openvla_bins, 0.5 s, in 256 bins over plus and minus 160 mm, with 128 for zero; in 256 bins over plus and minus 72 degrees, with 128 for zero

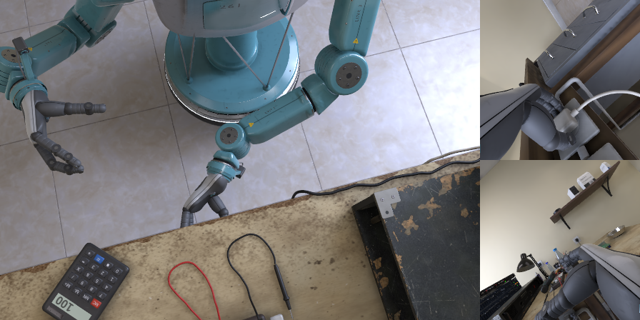R -265 -42 810, 97 22 -3, -21 86 -47, 96, tips 15 -12 123, 21 106 124, 4 106 125. L -63 171 991, 27 93 -25, 96 -26 7, 41, tips 14 -16 124, 21 -72 125, 4 -72 125. Camera 1668, 0 -26 -97

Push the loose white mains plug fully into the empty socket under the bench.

128 128 128 128 128 128 255 128 128 128 128 128 128 128 128 128 118 92 137 128 128 128 254 128 146 128 128 110 128 128 108 129
